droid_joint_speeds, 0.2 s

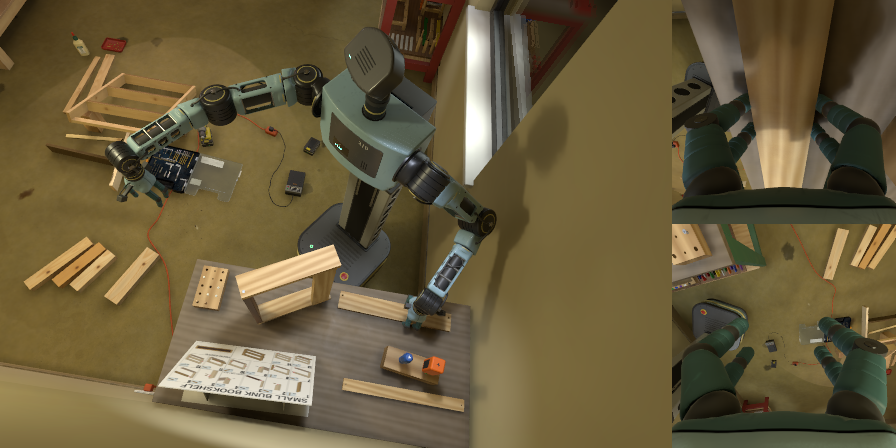R joints 83 36 -79 34 -100 89 -114, 612 -419 272, 0 -1 -100, 37 -93 1, 72, tips 19 -44 131, 19 44 131, -19 44 131, -19 -44 131. L joints -42 37 22 105 44 -74 -156, 232 466 20, 0 0 -100, 85 52 0, 56, tips 19 35 130, 19 -37 131, -19 -37 131, -19 36 131. Torso joints 833. Base. Camera 698 364 1441, -34 -22 -91, -68 73 8

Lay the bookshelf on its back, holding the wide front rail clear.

[-0.24, 0.53, 0.18, 1.09, 0.22, -0.12, 1.02, 0.23, 0.000, -0.010, 0.000, 0.000, 0.015, 0.000, 0.000, 0.010, 0.000, 0.000, -0.010, 0.000, -0.21, 0.04, 0.34, 0.40, 0.16, -0.30, 0.07, 0.63, 0.000, 0.000, 0.000, 0.000, 0.000, 0.000, 0.000, 0.000, 0.000, 0.000, 0.000, 0.000, -0.005, 0.000, 0.000, 0.00]
